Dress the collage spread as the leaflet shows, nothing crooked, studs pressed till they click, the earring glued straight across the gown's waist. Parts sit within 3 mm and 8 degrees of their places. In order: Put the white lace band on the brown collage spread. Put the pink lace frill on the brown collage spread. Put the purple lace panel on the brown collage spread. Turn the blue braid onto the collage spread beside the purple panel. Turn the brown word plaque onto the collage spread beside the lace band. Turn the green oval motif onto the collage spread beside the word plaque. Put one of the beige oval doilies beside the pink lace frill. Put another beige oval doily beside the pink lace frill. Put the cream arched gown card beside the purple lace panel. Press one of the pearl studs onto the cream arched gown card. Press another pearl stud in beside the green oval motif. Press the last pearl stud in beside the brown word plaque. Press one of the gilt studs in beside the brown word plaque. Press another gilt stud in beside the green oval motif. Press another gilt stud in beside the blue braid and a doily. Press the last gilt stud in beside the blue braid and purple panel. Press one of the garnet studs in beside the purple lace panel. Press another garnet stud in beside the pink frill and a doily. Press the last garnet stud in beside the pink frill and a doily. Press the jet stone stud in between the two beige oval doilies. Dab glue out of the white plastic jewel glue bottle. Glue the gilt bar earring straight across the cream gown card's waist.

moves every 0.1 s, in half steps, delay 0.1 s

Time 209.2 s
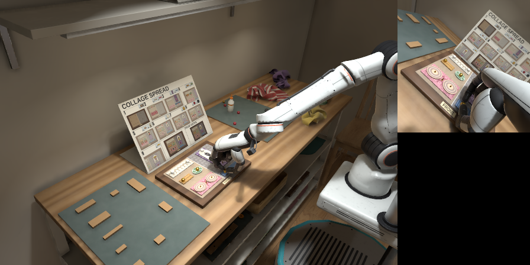C533 R533688472500600500413500550000t524552654i526580656m509564589r485560580l469559572e652571468

R502488501
R502490501
hold
hold
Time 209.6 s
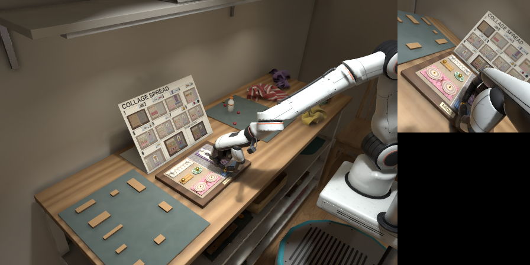C533 R533687472500600500413500550000t524552654i526580656m509564589r485560580l469559572e653571468

hold
hold
R503500502
hold
R503498502
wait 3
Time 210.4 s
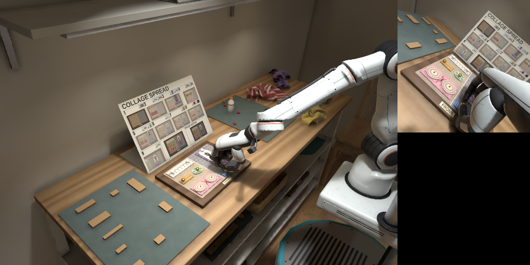C533 R533687472500600500413500550000t524552654i526580656m509564589r485560580l469559572e653571468

R502500501
R501502503
R501506503
R500506500
R503506499
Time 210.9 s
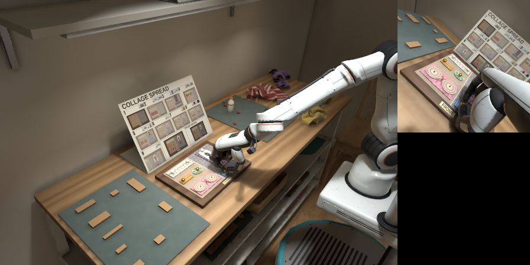C533 R533688472500600500413500550000t524552654i526580656m509564589r485560580l469559572e653571468

R503504499
hold
hold
hold
R502502501t502514493i502488494m500500501r500501500
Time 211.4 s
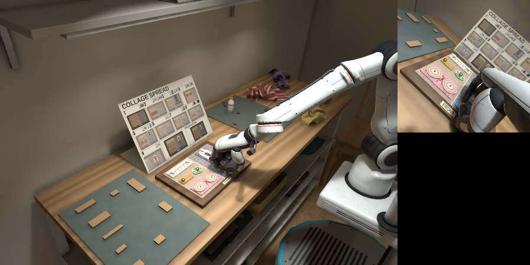C533 R533689472500600500413500550000t524552654i526580656m509564589r485560580l469559572e652571468

R502504501t503520489i503482490
R503508499i504482490
R503510499t503520489i501481489m500500499r500501499
R500516500
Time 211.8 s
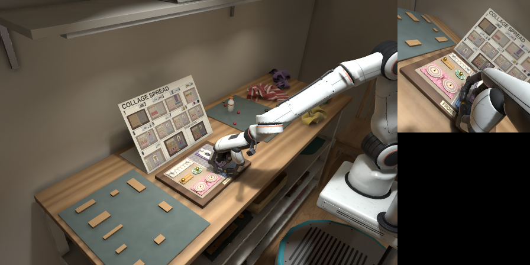C533 R533690472500600500414500550000t524553654i533579657m509564590r486561580l469559572e652571468

R505520503t506521490
R505520503t504521490i503480488
hold
R505512503
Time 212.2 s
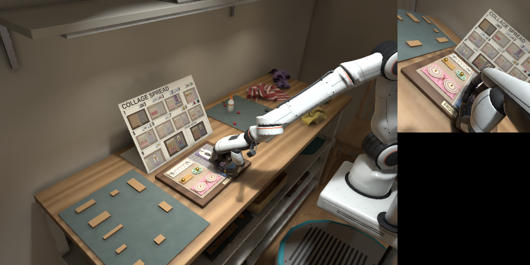C533 R532690472499600500413499550000t523552654i527580657m509564589r486561580l469559572e651571468

R503504502
R503498502
R503494502
R503494502
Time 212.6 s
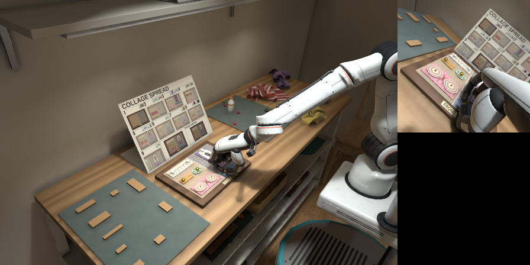C533 R533690472500600500413500550000t523553654i529580657m509564589r486561580l469559572e651571468

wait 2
Rt502510495i500489494
Rt500500499i500499500
Rt500499500i500501500
Rt500498500i500502500
Rt500497500i500503500
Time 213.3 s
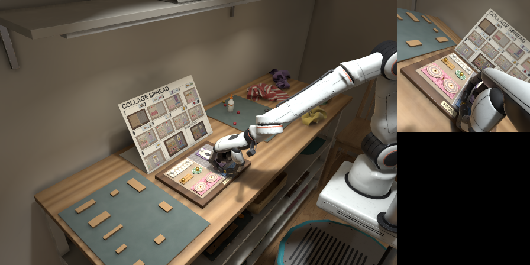C533 R533690472500600500413500550000t523553654i529580658m509564589r486561580l469559572e652571468

Rt500496500i500503500
Ri500504500
Ri498503499m500498507r500500504l500499502
Rt501499500m500497510r500499506l501497508
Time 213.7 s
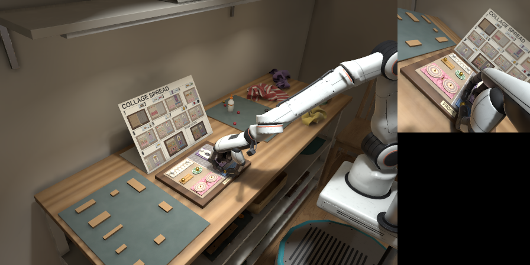C533 R533690472500600500413500550004t523549654i529584658m509564589r486561580l469559572e652571468

Ri497500499m500498511r500498505l500498506
R502486504m500500509r500497508l502497505
R503466509500502500500m500501506r500499505l501498504
R504456529499508502500m500500503r500501504
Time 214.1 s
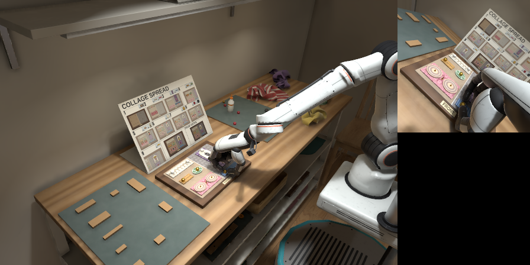C533 R533689472500600500413500550004t524548654i526586656m509561601r486559586l469556579e652571468

R506462562499516502500m500500502r500500503
R509472590497522501500r500498504l500501502
R510478603497526501500
R510480606499528502500l500501502
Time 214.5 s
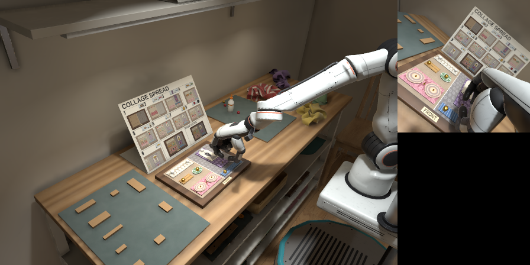C533 R534682481499600499418499557004t524548654i526586656m509561604r486559591l470554582e656570470

R510482606501528503500
R510482603502528501500
R511484604500528500500
R510482606501526503500
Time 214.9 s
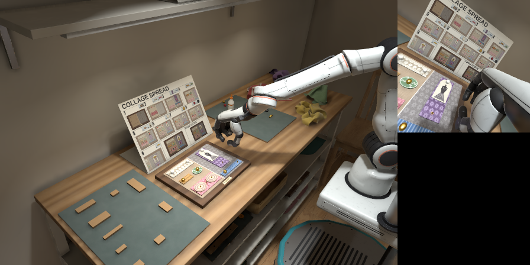C533 R535678504497600497431500573004t524548654i526586656m509561605r486557594l469555584e656570474

R510484606501526503500
R510484603502528501500
R510484603502528501500
R510484606502526501500
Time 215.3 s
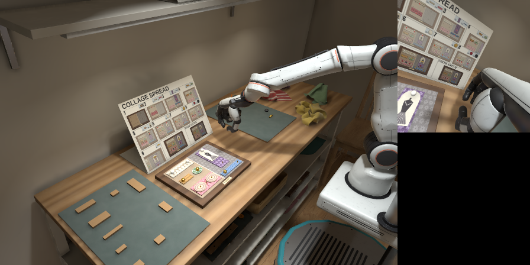C533 R537674527495600496447501585004t524548654i526586656m509561605r486557594l469556584e653571478

R510486606502526501500
R510488606502528504500
R510488606502528504500
R510490606502528501500
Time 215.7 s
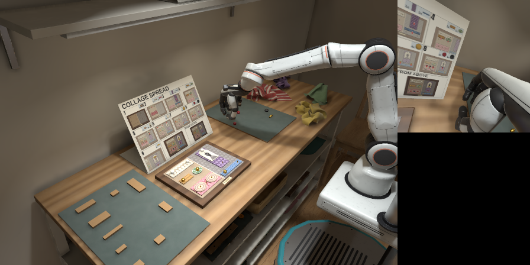C533 R539671550494600496465501594004t524548654i526586656m509561605r486557594l469556584e648574485

R510492606502528501500
R510496606503528502500
R510498606503528502500
R509502605503528502500
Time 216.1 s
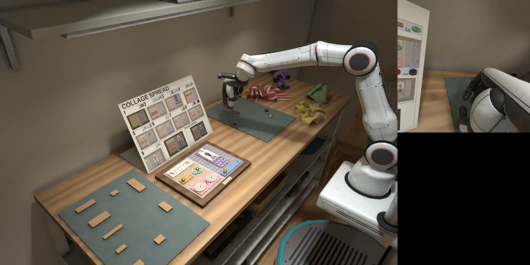C533 R540669573492600497485502599004t524548654i526586656m509561605r486557594l469556584e641579494

R507506604503526502500
R506512605503528502500
R507518604503528502500
R508524602505528503500
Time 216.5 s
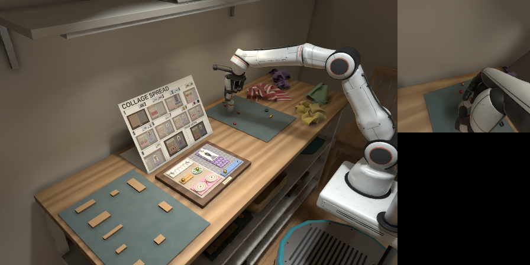C533 R542670596490599499506501600004t524548654i526586656m509561605r486557594l469556584e632588505

R507530601504528505500
R505538595505528503500
R505542585503526502500
R503542570503520502500
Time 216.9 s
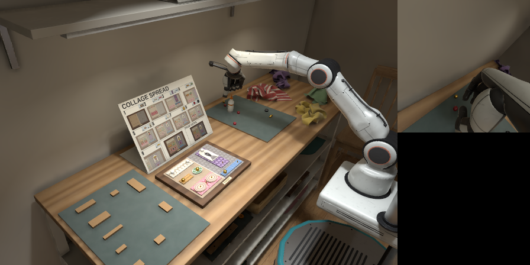C533 R543677621488599503529501596004t524548654i526586656m509561605r486557594l469556584e624604518

R504538548503514502500
R502524526503508502500
R500508510
hold
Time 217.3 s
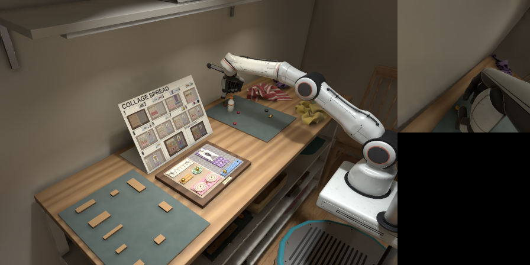C533 R544685632487599505540501592004t524548654i526586656m509561605r486557594l469556584e619620526

hold
hold
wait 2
R499498497
hold
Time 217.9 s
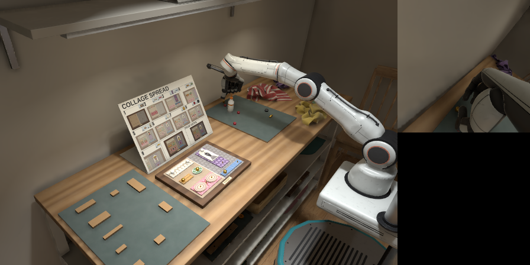C533 R543685633487599506540500592004t524548654i526586656m509561605r486557594l469556584e619620526

hold
hold
R501514498
R501530498
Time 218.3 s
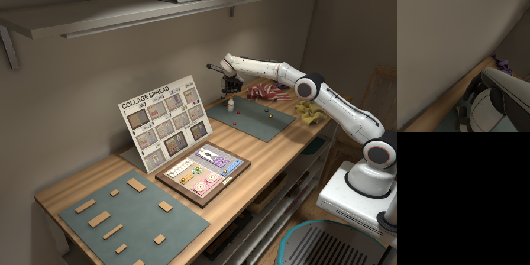C533 R543685633487599506540500592004t524548654i526586656m509561605r486557594l469556584e619620526

R501534498
R502528497
R502520497
R501514498
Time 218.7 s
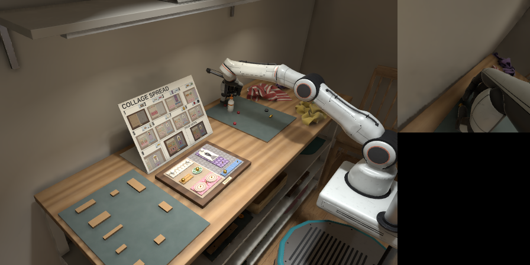C533 R543692633487599506540500592004t524548654i526586656m509561605r486557594l469556584e618621526

R502506501
hold
hold
hold
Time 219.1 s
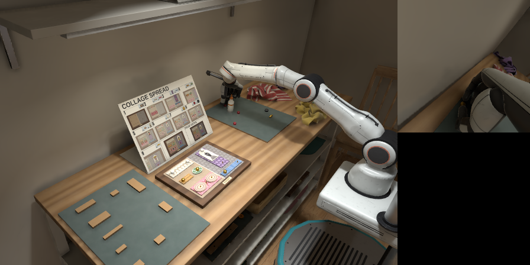C533 R543694633487599506540500592004t524548654i526586656m509561605r486557594l469556584e618621527

Rt501505500i500495500
R501498498
Ri500495500
Rt500503500i501495500
Rt500499500i500499499
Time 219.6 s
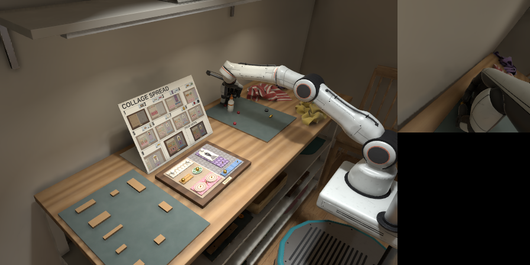C533 R543694633487599506540500592000t525552654i526582657m509561605r486557594l469556584e618621527

Rt500501499i500497498m500501498r500501497l501500498
Rt500502498m500500496r500500496l501501496
Rt500504498i500496499m500500496r500500496
Rm500500496r500500496l500501497
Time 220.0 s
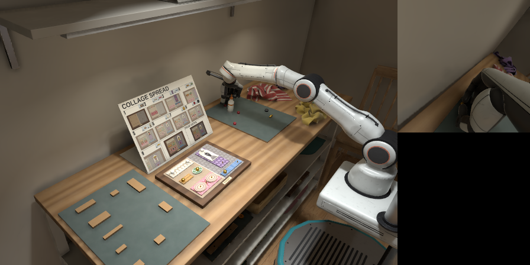C533 R543694633487599506540500592000t525552654i526580656m509562603r486557592l470556582e618621527

Rt501505498m500500496r500501497l500501497
Ri501495498m500500496r500501497
R502486497t501506498m500500496r500501497l500501497
R502466497i501494497m500501496r499501497
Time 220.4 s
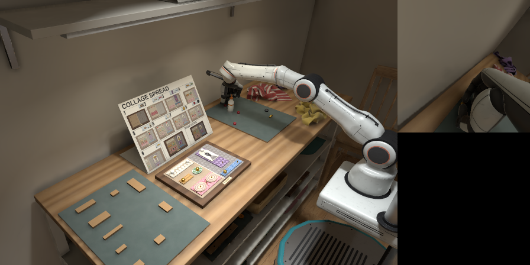C533 R543694633487599506540500592000t525552654i526580657m509562598r486558588l470557578e618621527

R501442484t501507497i501493497r499501497l500500497
R500430464500496500500t501508496m500501497r499501497l500500498
R498428438501490498500t501509496i502492496m500501497r500501497l500501498
R499440420499488497500
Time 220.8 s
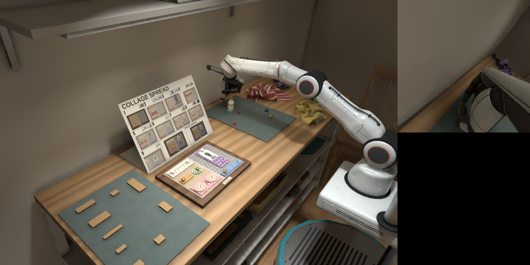C533 R543684629486599506539500592000t525552655i526580657m509563594r486559584l469558575e620614523

R497452408498488499500t501510496i502491495m500500497r500501497l501501498
R496460403498488499500
R498468400498486499500
R499478398498486499500m500501499r500502498l500500499
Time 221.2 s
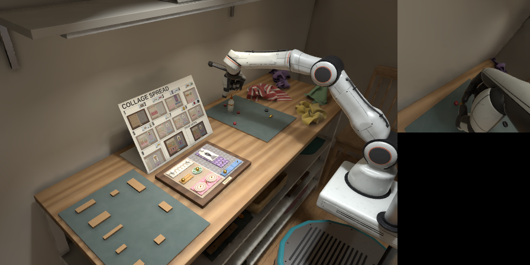C533 R542673610486599505530499595000t524552655i526580657m509563590r486560581l469559573e626596511

R501486395498486499500
R501496395498488499500
R503504396497488501500
R504510394496486499500
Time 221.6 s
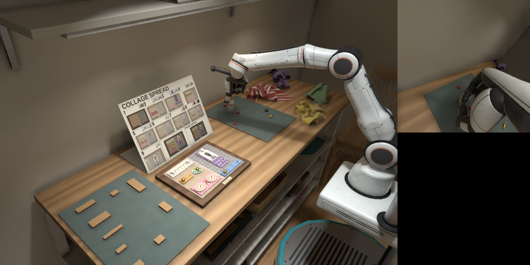C533 R542670587486599505520498598000t524552655i526580657m509564589r486561579l469559572e634584498

R506510398497488498500
R506514398498488499500
R507516396497488501500
R509516397497488501500
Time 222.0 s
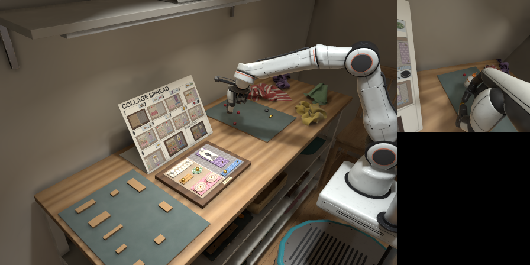C533 R542672567486599503512499599000t524552655i526580657m509564589r486561579l469559572e642577488

R507516396498486499500
R507514396498486499500
R507514396497488501500
R508512399496488499500
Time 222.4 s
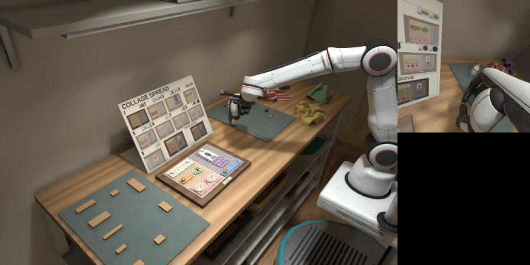C533 R544677541485599502501498600000t524552655i526580657m509564589r486561579l469559572e648573480

R507514396497486498500
R507512396498486499500
R508514395497488501500
R508514399497488501500
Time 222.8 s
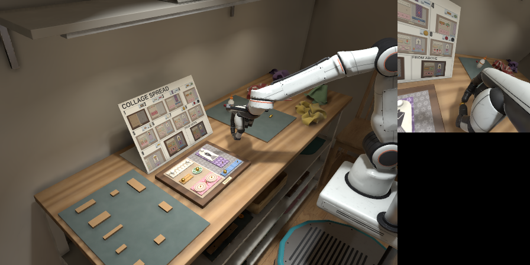C533 R545679522486599500493499600000t524552655i526580657m509564589r486561579l469559572e654571474

R507514401497486498500
R506514405497488498500
R505518421496490499500
R503522446497492501500
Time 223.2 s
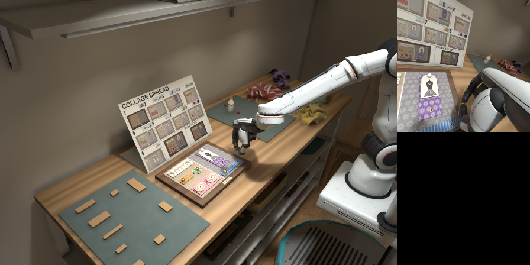C533 R547682499486599499484498599000t524552655i526580657m509564589r486561579l469559572e656570470

R501518469
hold
hold
hold
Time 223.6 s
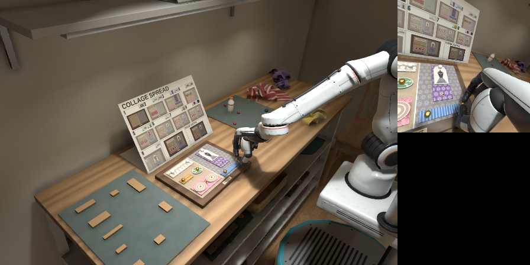C533 R547687489485599498479499598000t524552655i526580657m509564589r486561579l469559572e656570468

R502498501
R502498501498500499500
R503500502t503510495
hold
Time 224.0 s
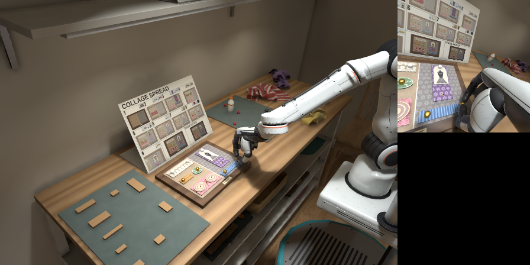C533 R547687489486599497479500598000t524552655i526580657m509564589r486561579l469559572e656570468

hold
hold
R500500500
R500504500
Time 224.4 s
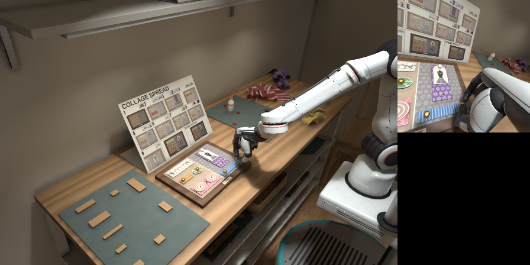C533 R547687489486599497479500598000t526552655i526580657m509564589r486561579l469559572e656570468

R502506501
R503506499
R502506501
R502506501
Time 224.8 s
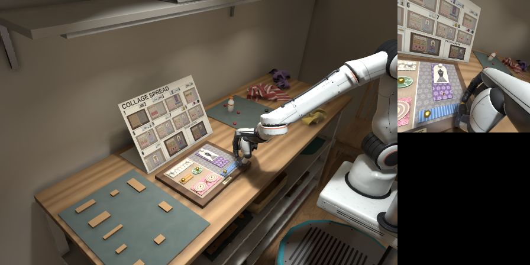C533 R547688489486599497480500598000t526552655i526580657m509564589r486561579l469559572e655570468

hold
hold
hold
hold
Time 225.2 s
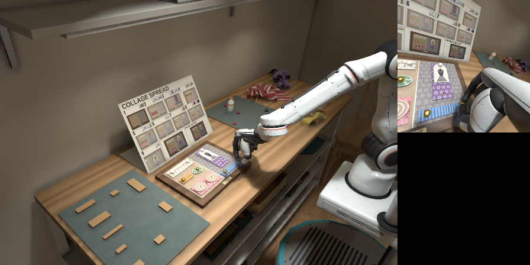C533 R547689489486599497480500598000t526552655i526580657m509564589r486561579l469559572e654570468

R500502500t501515493i502486493m500499501r500500501l501500501
R500504500t502521489i503481489
R500508500i504480488r499500500
R500512500m500501499
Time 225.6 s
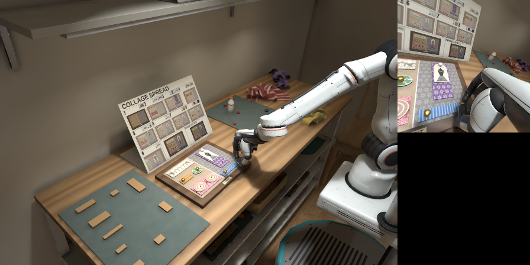C533 R547689489486599497480500598000t525552655i526580657m509564590r486561580l469559573e654570468

R500516500i501480487l500500499
R503522499t507521489r500500499
hold
Rt505520490
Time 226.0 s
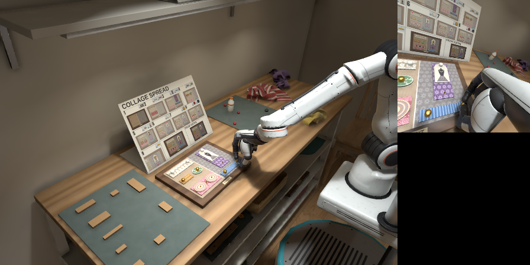C533 R547690489485599497479500598000t522553654i526580657m509564589r485561580l469559572e654570468

R503512499
R503504499
R503500499
R503496499
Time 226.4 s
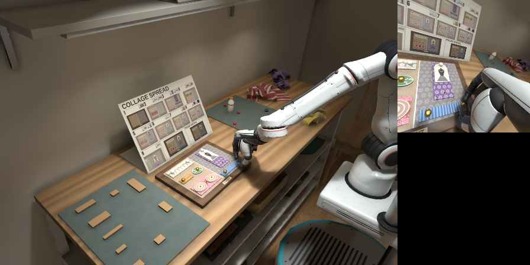C533 R547690489485599497479500598000t522553654i526580657m509564589r486561579l468559572e654571468

hold
R503496499
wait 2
Rt503511495i502489494
Rt500499500i500499500
Ri500501500
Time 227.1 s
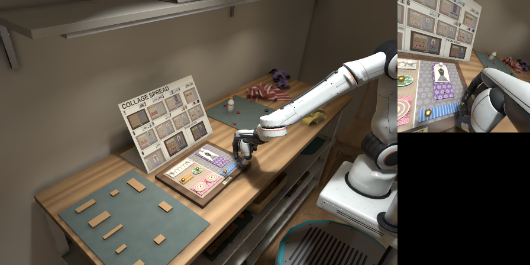C533 R547690489486599497479500598000t522553654i526580657m509564589r486561579l468559572e654570468

Rt500498500i500502500
Rt500497500i500503500
Rt500496500i500503500
Rt501496500i499505499m500498506r500498505l501498504
